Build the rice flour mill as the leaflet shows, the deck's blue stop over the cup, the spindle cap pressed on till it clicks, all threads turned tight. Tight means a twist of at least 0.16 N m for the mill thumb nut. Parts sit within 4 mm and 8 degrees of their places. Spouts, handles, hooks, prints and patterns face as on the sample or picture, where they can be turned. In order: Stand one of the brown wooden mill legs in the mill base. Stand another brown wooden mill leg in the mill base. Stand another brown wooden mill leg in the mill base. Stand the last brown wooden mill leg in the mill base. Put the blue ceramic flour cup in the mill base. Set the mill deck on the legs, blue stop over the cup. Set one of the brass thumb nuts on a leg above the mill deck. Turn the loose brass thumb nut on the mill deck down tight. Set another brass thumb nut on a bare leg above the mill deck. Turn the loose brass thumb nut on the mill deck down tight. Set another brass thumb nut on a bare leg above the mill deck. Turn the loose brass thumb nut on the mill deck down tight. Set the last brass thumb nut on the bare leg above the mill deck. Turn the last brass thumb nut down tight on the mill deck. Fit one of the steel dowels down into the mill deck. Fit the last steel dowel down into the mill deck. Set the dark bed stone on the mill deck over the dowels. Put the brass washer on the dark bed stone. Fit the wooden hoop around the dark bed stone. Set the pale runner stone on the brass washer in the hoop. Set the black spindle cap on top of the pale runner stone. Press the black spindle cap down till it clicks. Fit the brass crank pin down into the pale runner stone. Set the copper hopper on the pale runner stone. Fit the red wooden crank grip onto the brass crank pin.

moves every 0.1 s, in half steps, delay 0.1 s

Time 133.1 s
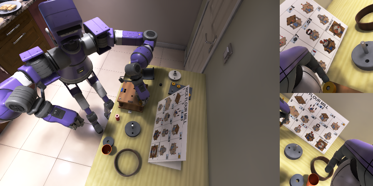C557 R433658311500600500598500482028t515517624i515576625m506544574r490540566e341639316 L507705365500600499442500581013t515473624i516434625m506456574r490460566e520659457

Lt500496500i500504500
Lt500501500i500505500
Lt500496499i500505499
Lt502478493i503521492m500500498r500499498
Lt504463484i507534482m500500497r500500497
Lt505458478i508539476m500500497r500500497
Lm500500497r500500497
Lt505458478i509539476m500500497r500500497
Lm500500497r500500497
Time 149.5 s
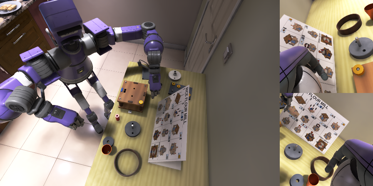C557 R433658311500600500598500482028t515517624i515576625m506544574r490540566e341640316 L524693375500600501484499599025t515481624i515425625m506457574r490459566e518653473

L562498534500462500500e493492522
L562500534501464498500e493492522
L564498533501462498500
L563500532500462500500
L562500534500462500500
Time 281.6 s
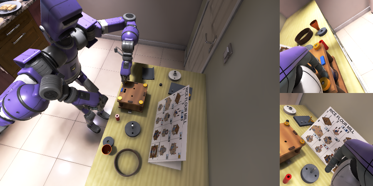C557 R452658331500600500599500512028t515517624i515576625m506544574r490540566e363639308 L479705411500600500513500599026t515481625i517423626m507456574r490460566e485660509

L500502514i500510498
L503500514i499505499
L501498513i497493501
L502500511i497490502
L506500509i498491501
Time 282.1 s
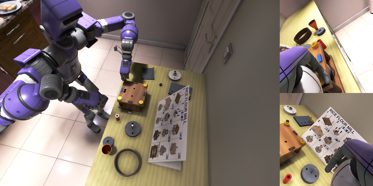C557 R452658331500600500599500512028t515517624i515576625m506544574r490540566e363639308 L478705415500600500513500599021t515481625i517433624m507456574r490460566e483659513

L510500507i498492501
L513500506i498493501
L517500504i498494500
L521502502i497495500
L523502501i497495500
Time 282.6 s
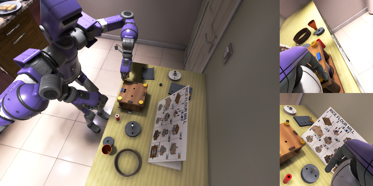C557 R452658331500600500599500512028t515517624i515576625m506544574r490540566e363639308 L479705417499600500514500599025t515481625i517426626m507456574r490460566e482659514

L501502498500500500500
L499502497
Li496497499
Li496497499
hold
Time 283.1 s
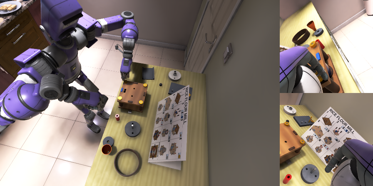C557 R452658331500600500599500512028t515517624i515576625m506544574r490540566e363639308 L478705417499600500515501599025t515481625i516425625m507456574r490460566e482659514

Li496497500
L508498498
L508494498
L508488498
L508480498
L509478494498496499500i498498500
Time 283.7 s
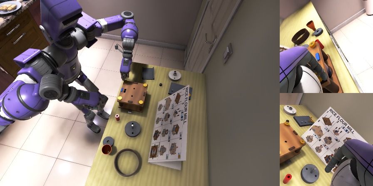C557 R452658331500600500599500512028t515517624i515576625m506544574r490540566e363639308 L478704417498600500515500599025t515481625i514425625m507456574r490460566e482658514

L507488486500490500500
L507496476501484498500i501502500
L507500464499478497500
L509500458499474497500
L508500462501478498500i501502500
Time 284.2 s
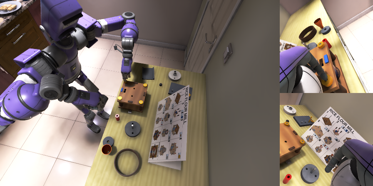C557 R452658331500600500599500512028t515517624i515576625m506544574r490540566e363639308 L480702411500600500502500600026t515481625i514424625m507456574r490460566e486659508

L507500471500484500500
L504502486498490499500
hold
L500500500
hold
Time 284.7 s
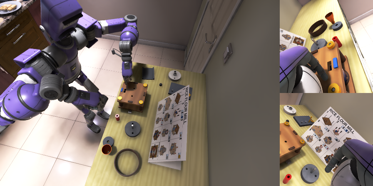C557 R452658331500600500599500512028t515517624i515576625m506544574r490540566e363639308 L482702406500600500492500600025t515481625i515426625m507456574r490460566e488660504

L500502500
L494508501502502501500
L492516502502504501500
L496516499
L498512499
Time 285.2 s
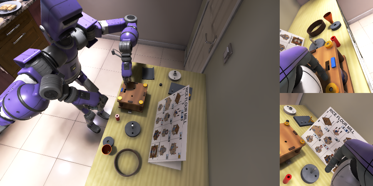C557 R452658331500600500599500512028t515517624i515576625m506544574r490540566e363639308 L481704406500600501493499600025t515481625i515426625m507456574r490460566e488661504

L500508500
hold
hold
Lt500496500i500503500
Lt500495500i500505500
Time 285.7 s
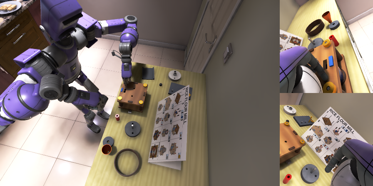C557 R452658331500600500599500512028t515517624i515576625m506544574r490540566e363639308 L481705406500600500493500600024t515480625i515426625m507456574r490460566e488661504

Lt500495500
Lt500495500i500505500
Lt500495500i500505500
Lt500495500i500506500
Lt499500500i500506500
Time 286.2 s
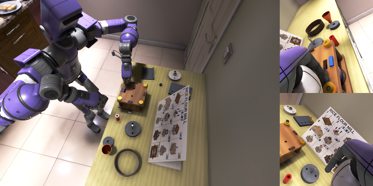C557 R452658331500600500599500512028t515517624i515576625m506544574r490540566e363639308 L481705406500600500493500600014t515473625i515432626m507456574r490460566e488661504

Li500506500
Li501507500
Lt500497499i500504499
Lt502479494i503520493m500500498r500500499
Lt504463485i507534483m500500497r500500497
Lt506456478i509542475m500500497
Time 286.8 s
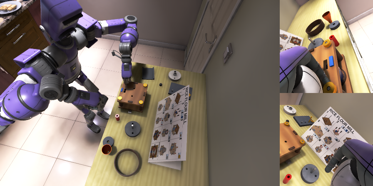C557 R452658331500600500599500512028t515517624i515576625m506544574r490540566e363639308 L481705406500600500493500600009t514471624i515438626m507456572r490460564e488661504

Lm500500497r500500497
Lt508458478i509542475m500500497r500500497
Lm500500497
Lm500500497r500500497
L494500498500504500500
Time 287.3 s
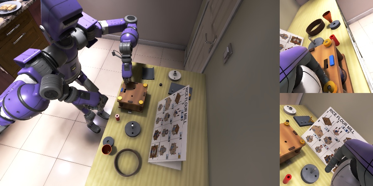C557 R452658331500600500599500512028t515517624i515576625m506544574r490540566e363639308 L481705406500600500493500600007t513469624i515438625m507456568r490460560e488661504

L491500499500518500500m500500497r500499497
L487500498499528502500
L487500498499522502500m500500497
Li509542475r500499499
hold
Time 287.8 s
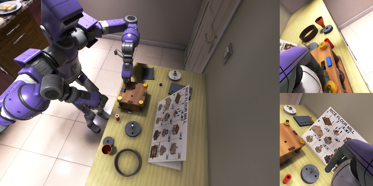C557 R452658331499600500599500512028t515517624i515576625m506544574r490540566e363639308 L481705406501600500506500600007t515469624i515437625m507456564r490459557e488661504

hold
L487500498502518501500i510543474m500499499r499499499e504494493
L488500499502530501500
L488500499501524503500
L486500500501512503500t505460479i510542475
hold
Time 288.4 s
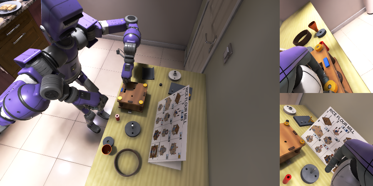C557 R452658331500600500599500512028t515517624i515576625m506544574r490540566e363639308 L482705406500600500519500598008t517468624i515437625m507455563r489457555e488661503

hold
L486500500501520503500
L488500499501532503500
L490500501500526500500
Lt504460479i510543474
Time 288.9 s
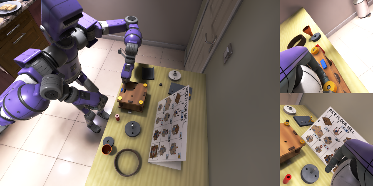C557 R452658331500600500599500512028t515517624i515576625m506544574r490540566e363639308 L481705406500600500532500595008t517469624i515437625m507455563r489457555e489661502

hold
hold
L496500499502516501500
L497500498502532501500
L497500498500540500500
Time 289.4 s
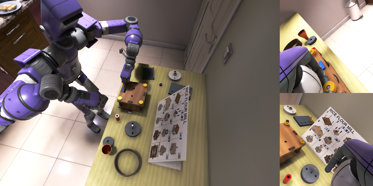C557 R452658331500600500599500512028t515517624i515576625m506544574r490540566e363639308 L481705406500600500541500591008t518469624i515437625m507455563r489457555e490662500

L497500498499538502500t500460479
L497500498499524502500
L496500499500510500500
hold
hold
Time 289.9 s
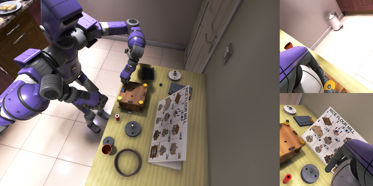C557 R452658331500600500599500512028t515517624i515576625m506544574r490540566e363639308 L481705406500600500558500581007t522468624i515437625m507455562r489457555e491663496

L496500499502518501500t495460479i509543474
L497500498500534500500e511498473
L497500498500540500500
L497500498500538500500
L497500498500526500500t492461479
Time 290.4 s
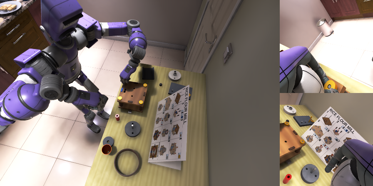C557 R452658331500600500599500512028t515517624i515576625m506544574r490540566e363640308 L481705406500600500572500570007t523468624i515437625m507455562r489457555e492663493

hold
Lt491461479i509544473
hold
L497500498502506501500t490461479
L497500498502518501500
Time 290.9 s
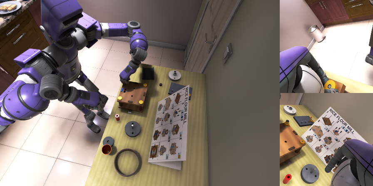C557 R452658331500600500599500512028t515517624i515576625m506544574r490540566e363639308 L481705405500600500578500562007t524468624i515437625m507455562r489457555e493663490

L497500498500530500500
L497500498500536500500t489461479i509545472
L497500498500536500500t488461479i509544473
L497500498500524500500
L497500498500512500500
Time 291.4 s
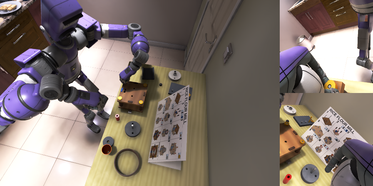C557 R452658331500600500599500512028t515517624i515576625m506544574r490540566e363639308 L481705405500600500590500544007t524468623i515437625m507455562r489457555e494664484

hold
hold
Lt493479492i505525490
Lt501500500i500500501
Lt500501500i500499500
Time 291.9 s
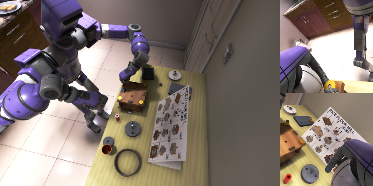C557 R452658331500600500599500512028t515517624i515576625m506544574r490540566e363639308 L481705405500600500592500540007t525468624i515437625m507455562r489457555e495664483

L498500499t499501500i500498500
Lt498501499i500498499
Lt498501500i500497500
Lt494509500i500491500m500501504r500501504
Lt490512500i500491500m500502507r501501505
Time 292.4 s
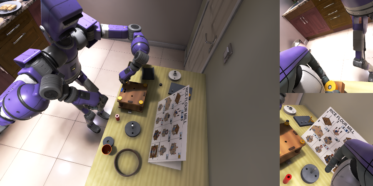C557 R452658331500600500599500512028t515517624i515576625m506544574r490540566e363639308 L481705405500600500592500539013t525472624i515433625m507455563r489457555e495664482

Lt491509500i500494500m500502507r501501505
Lt495503500m499500506r500501506
L499500502t498499501m499500505r500501505
L498500506r500501504
L497500508m500500502
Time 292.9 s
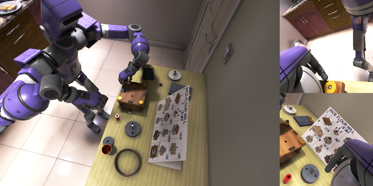C557 R452658331500600500599500512028t515517624i515576625m506544574r490540566e363639308 L481705405500600500592500539025t515481624i515426625m506457573r490459565e495664483

hold
L500498500
hold
hold
hold
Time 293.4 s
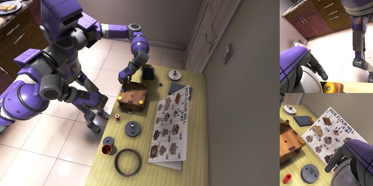C557 R452658331500600500599500512028t515517624i515576625m506544574r490540566e363639308 L480705406500600500592500539025t515481625i515425625m506457574r490460566e495664483

L502486501
L504474501500498500500
L517470499500490500500e501480506
L532476499500480500500
L548486501500470500500
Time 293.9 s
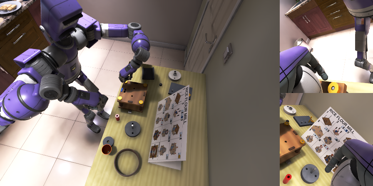C557 R452658331500600500599500512028t515517624i515576625m506544574r490540566e363639308 L484699406500600500589500545025t515481625i515425625m506457574r490460566e495661484

L560494500500464500500
L568498500500462500500
L568502500501462498500
L569502498501460498500
L566500498498462499500e499492509
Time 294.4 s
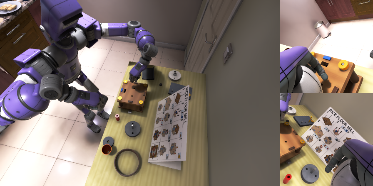C557 R452658331500600500599500512028t515517624i515576625m506544574r490540566e363639308 L499699406499600501571500570025t515481625i515425625m506457574r490460566e494661487

L566500498498462499500e499490509
L566500498500462500500
L566498498501462498500
L566500498499462497500
L566500498498462499500
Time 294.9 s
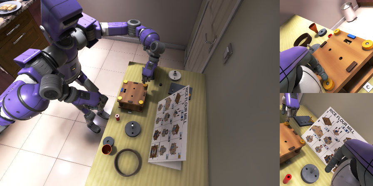C557 R452658331500600500599500512028t515517624i515576625m506544574r490540566e363639308 L519699405500600500539500592025t515481625i515425625m506457574r490460566e494659488

L568500500500462500500
L566500498501462498500
L566500498501462498500
L566500498501462498500e504488486
L566502498499462497500
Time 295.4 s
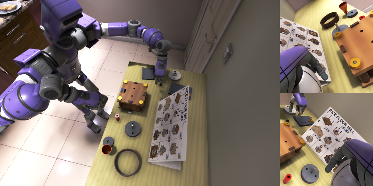C557 R452658331500600500599500512028t515517624i515576625m506544574r490540566e363639308 L535699405499600501509499600025t515481625i515425625m506457574r490460566e495659486

L566508498498462499500
L563518499500462500500
L560526500501462498500
L559532498501462498500
L556534499499462497500
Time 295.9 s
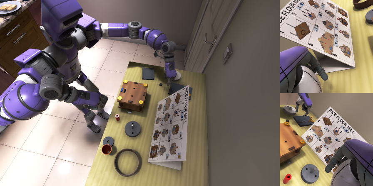C557 R452658331500600500599500512028t515517624i515576625m506544574r490540566e363640308 L553704404499600501470499595025t515481625i515425625m506457574r490460566e496658479

L554534498499462497500
L549530499500466500500
L540526498500472500500
L530518498499480497500
L520512499501488498500
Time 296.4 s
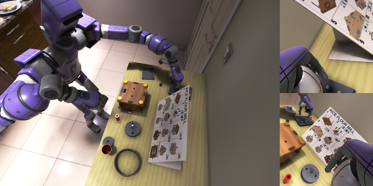C557 R452658331500600500599500512028t515517624i515576625m506544574r490540566e363640308 L565711404500600500445500583025t515481625i515425625m506457574r490460566e496661472

L510506499500494500500
hold
hold
hold
L497510498t500494500i500505500
L494520494
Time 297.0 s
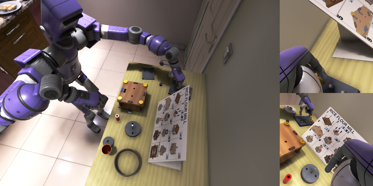C557 R452658331500600500599500512028t515517624i515576625m506544574r490540566e363640308 L566712404500600500443500582025t515481625i515425625m506457574r490460566e496661471

L491534492501498498500t500495500i500505500e499508502
L491544492t500499500i500501500e497512501
L494544494t500490498i501510498m500500499r500500499
L498542496t500498500i500502500m500499500r500500501
L500528500t500493499i500506499r500499500
